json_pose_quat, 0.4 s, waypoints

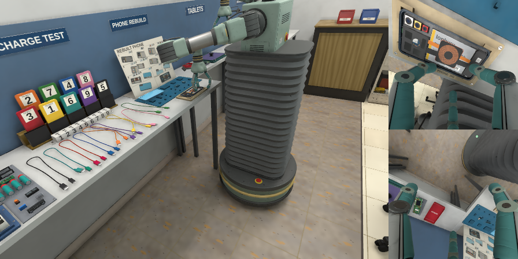R 377 -247 1083, 0 0 -100, 0 100 0, 142, tips 0 -82 147, 71 41 147, -71 41 147. L 333 177 835, -8 6 -99, 80 -59 -10, 73, tips 0 43 146, 39 -23 147, -39 -23 147. Base. Camera -327 1200 1310, 49 -68 -54, -84 -54 -8
{"right": {"position": [0.377, -0.247, 1.083], "rotation": [0.001, 0.001, -1.000, -0.002], "gripper": 0.142, "thumb": [0.000, -0.082, 0.147], "index": [0.071, 0.041, 0.147], "middle": [-0.071, 0.041, 0.147]}, "left": {"position": [0.333, 0.177, 0.835], "rotation": [0.046, -0.891, -0.452, 0.022], "gripper": 0.073, "thumb": [0.000, 0.043, 0.146], "index": [0.039, -0.023, 0.147], "middle": [-0.039, -0.023, 0.147]}, "base": [0.000, 0.000, 0.000]}

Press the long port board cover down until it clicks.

{"right": {"position": [0.377, -0.246, 1.083]}, "left": {"position": [0.333, 0.179, 0.845], "rotation": [0.062, -0.890, -0.451, 0.031], "gripper": 0.077, "thumb": [0.000, 0.048, 0.147], "index": [0.039, -0.022, 0.147], "middle": [-0.038, -0.022, 0.147]}}
